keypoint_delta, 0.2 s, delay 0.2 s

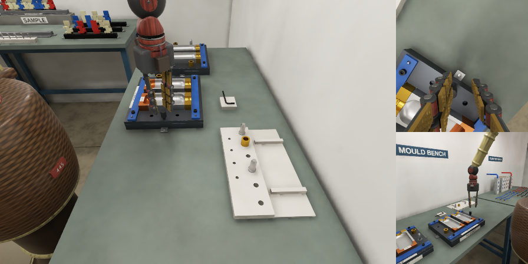R -114 362 526, -1 100 0, -78 -1 -63, 32. Camera 481, 0 67 74, 100 1 0

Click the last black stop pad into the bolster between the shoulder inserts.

R496505532467500519532501481
